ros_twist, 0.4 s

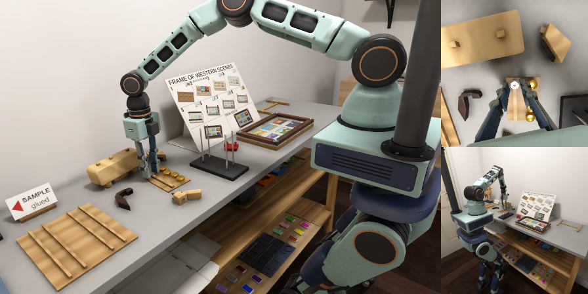R 582 292 32, 0 0 -100, 21 -98 0, 28. Base. Camera -167 747 477, 63 -66 -41, -74 -66 -6

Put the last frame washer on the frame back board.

twist: {linear: {x: 0.000, y: -0.001, z: -0.001}, angular: {x: 0.00, y: 0.00, z: 0.00}}
gripper: {position: 0.000}
cmd_vel: {linear: {x: 0.000, y: 0.000}, angular: {z: 0.000}}
